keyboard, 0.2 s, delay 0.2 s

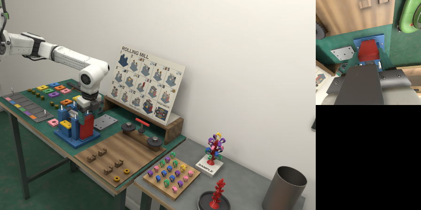R -243 597 958, -10 98 15, -62 6 -78, 60. Base. Camera 741, 6 46 89, 99 -12 0

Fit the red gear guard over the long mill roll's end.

> a1 f1 w1 k2 l1 x10
